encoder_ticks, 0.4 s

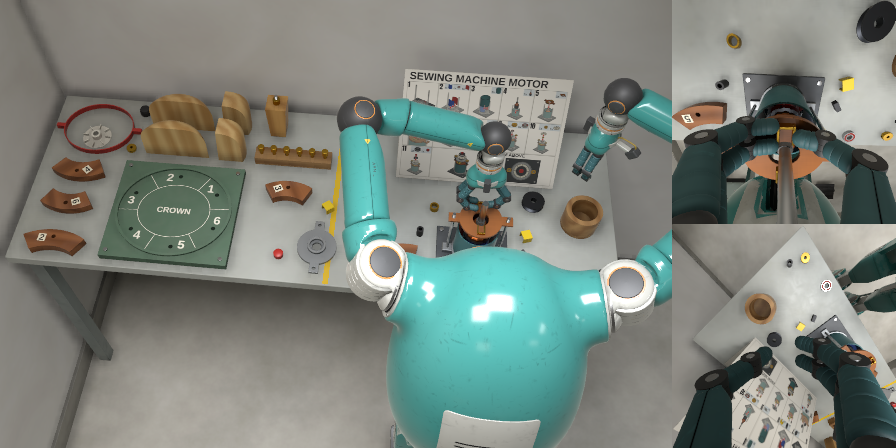R joints 110 77 -70 114 112 -96 -80, 408 -215 308, 0 1 -100, -80 60 0, 24, tips 0 -22 146, 12 20 147, -12 20 147. L joints 113 41 -89 108 -74 74 -3, 371 5 164, -10 -2 -99, 0 -100 2, 12, tips 0 17 129, 12 -13 130, -12 -13 131. Torso joints 458. Base. Camera -637 225 1668, 52 7 -85, 11 -99 -1
3302,2928,1250,3348,3322,951,1140,24,0,-22,146,12,20,147,-12,20,147,3335,2518,1038,3282,1207,2894,2018,12,0,17,129,12,-13,130,-12,-13,131,458,0,0,2048

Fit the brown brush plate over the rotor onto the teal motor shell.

3302,2928,1251,3348,3322,950,1140,25,0,-22,146,12,20,147,-12,20,147,3313,2504,1009,3280,1175,2861,2023,0,0,-1,117,12,3,121,-12,3,120,458,0,0,2048
